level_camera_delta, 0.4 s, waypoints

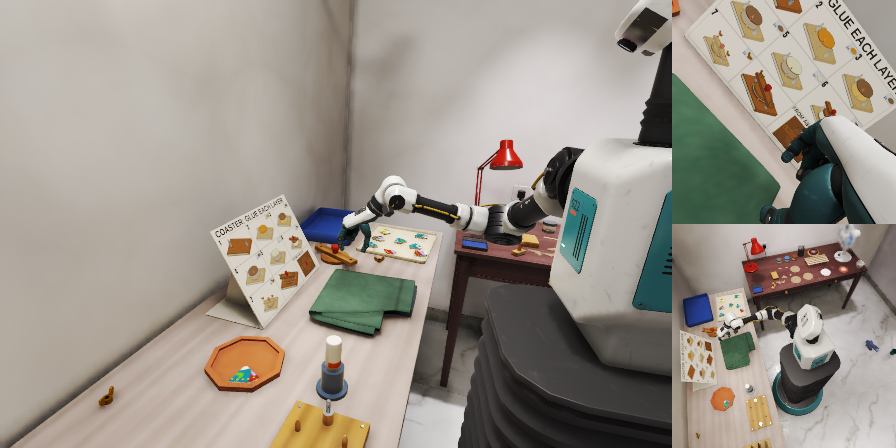R 69 448 1035, -3 100 9, -100 -3 8, 32, tips 15 14 124, 15 79 125, 6 43 74, -10 40 66, -22 39 59. Base. Camera 588, 1 34 94, 100 -4 0

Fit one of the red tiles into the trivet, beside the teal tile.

R577505622501553491499t500500500i500500500m500500499r500500500l500500500 B500500500
